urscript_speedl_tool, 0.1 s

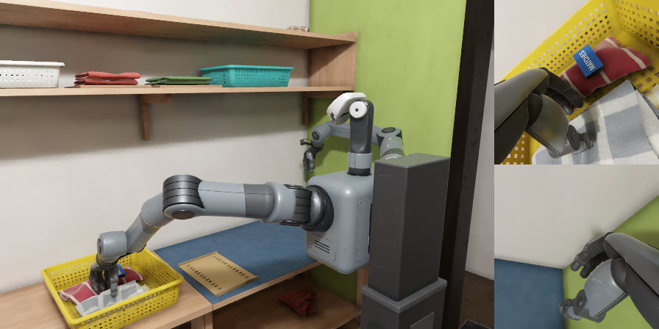R 311 388 1759, 0 100 0, -14 0 99, 45, tips 17 16 124, 26 78 124, 6 78 125, -15 78 121. L -459 623 1049, 1 100 0, 68 -1 -73, 42, tips 17 -17 124, 26 -75 125, 6 -75 125, -15 -76 121. Base. Camera 663, 0 20 98, 100 2 0

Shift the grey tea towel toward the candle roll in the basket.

speedl(in_tool([0.000, 0.000, 0.000, 0.00, 0.00, 0.00]), a=5) # right
rq_move(135) # right
set_thumb([0.000, 0.000, 0.000]) # right
set_index([0.000, 0.000, 0.000]) # right
set_middle([0.000, 0.000, 0.000]) # right
set_ring([0.000, 0.000, 0.000]) # right
speedl(in_tool([0.006, -0.006, -0.006, 0.00, 0.00, 0.00]), a=5) # left
rq_move(143) # left
set_thumb([0.000, 0.000, 0.000]) # left
set_index([0.000, 0.000, 0.000]) # left
set_middle([0.000, 0.000, 0.000]) # left
set_ring([0.000, 0.000, 0.000]) # left
set_base([0.000, 0.000, 0.00])
